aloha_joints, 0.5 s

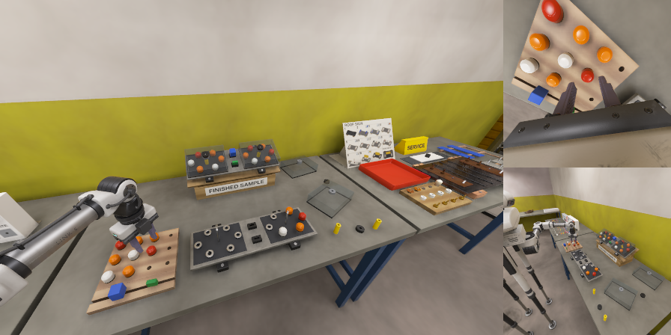R joints -78 99 89 106 -98 -89 -77, 682 210 77, 0 0 -100, 76 -65 0, 43. Torso joints 619. Base. Camera 256 -26 582, 81 -25 -53, -29 -96 0
[-1.368, 1.722, 1.555, 1.842, -1.717, -1.548, -1.341, 0.39, 0.619, 0.000, 0.000, 0.000]

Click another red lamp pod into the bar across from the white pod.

[-1.364, 1.694, 1.585, 1.848, -1.679, -1.527, -1.350, 0.39, 0.619, 0.000, 0.000, 0.000]
